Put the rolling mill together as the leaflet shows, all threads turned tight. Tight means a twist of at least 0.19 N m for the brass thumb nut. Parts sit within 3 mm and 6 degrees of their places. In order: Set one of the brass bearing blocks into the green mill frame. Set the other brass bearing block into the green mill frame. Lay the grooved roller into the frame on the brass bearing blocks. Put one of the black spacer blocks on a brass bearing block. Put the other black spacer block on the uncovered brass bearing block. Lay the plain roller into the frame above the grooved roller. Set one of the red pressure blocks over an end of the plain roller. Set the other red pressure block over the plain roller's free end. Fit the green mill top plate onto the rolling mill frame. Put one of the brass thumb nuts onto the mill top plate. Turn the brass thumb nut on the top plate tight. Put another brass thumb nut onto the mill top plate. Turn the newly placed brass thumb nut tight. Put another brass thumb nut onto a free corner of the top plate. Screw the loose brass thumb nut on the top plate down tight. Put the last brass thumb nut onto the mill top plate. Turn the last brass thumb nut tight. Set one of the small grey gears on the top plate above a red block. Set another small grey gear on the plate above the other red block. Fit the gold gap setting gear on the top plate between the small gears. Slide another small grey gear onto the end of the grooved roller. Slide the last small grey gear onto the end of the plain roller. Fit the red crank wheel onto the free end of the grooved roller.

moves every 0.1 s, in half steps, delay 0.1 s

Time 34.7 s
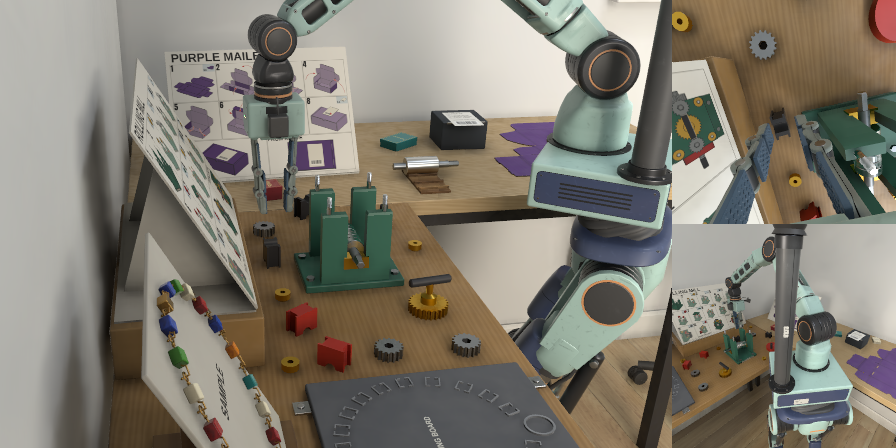C524 R475633564501600500597499526032e547517592

R494520481
hold
R502500499
hold
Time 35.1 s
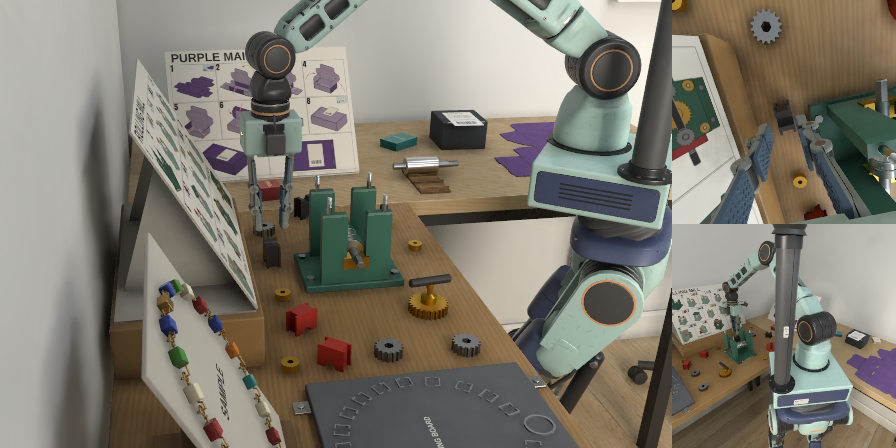C524 R474637560500600500597500526032e544521589

R500502500
R501516497
R502530499
R502542499499498498500
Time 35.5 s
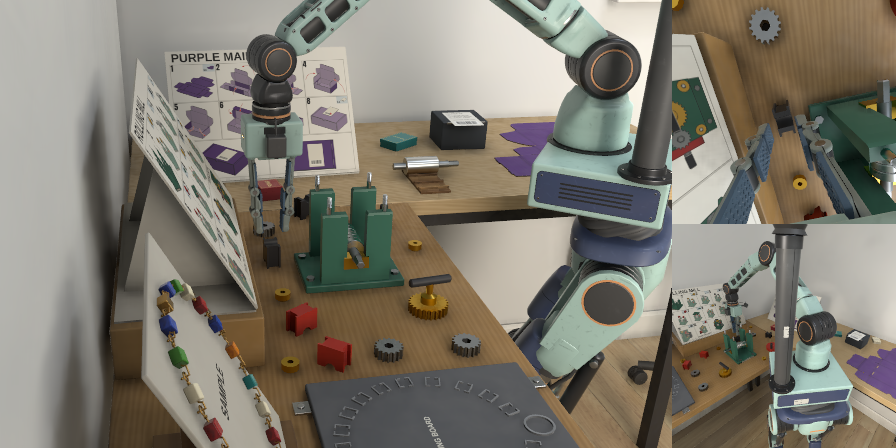C524 R475640560500600500597500526032e544521589

R500542500
R500536500500500500500
R500524500
R500514500
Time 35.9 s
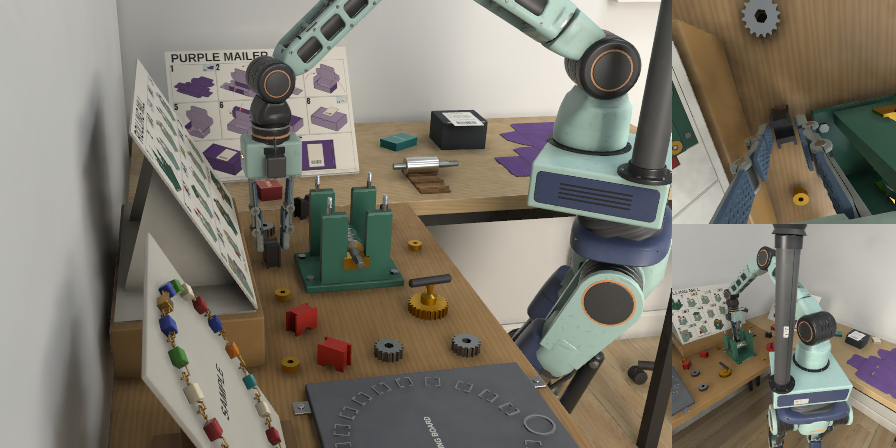C524 R475648560501600500596500527032e541526589

hold
hold
R500498500500500500468
hold
hold
